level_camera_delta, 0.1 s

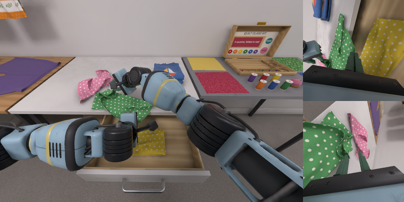R -193 343 496, -73 53 44, -46 -85 26, 30. L -69 398 304, 6 64 77, 3 77 -64, 2. Base. Head 0 42. Camera 1200, 0 67 74, 100 0 0

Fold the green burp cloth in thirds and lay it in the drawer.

R500500500500500500500 L500500500500500500498 B500500500
